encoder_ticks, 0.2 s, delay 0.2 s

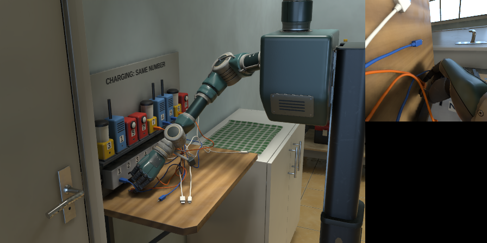R joints 74 30 -122 86 140 3 -120, 559 19 15, 65 14 -75, -25 97 -2, 9, tips 15 30 125, 15 63 125, 6 43 75, -10 40 66, -21 39 60. Torso joints 823. Base. Camera -146 1043 625, 43 -85 -29, -90 -44 -3
2894,2389,664,3032,3645,2083,685,9,15,30,125,15,63,125,6,43,75,-10,40,66,-21,39,60,823,0,0,2048

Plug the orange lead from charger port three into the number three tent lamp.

2893,2388,664,3030,3645,2083,684,0,15,37,125,16,55,126,6,43,74,-10,40,66,-21,40,59,823,0,0,2048
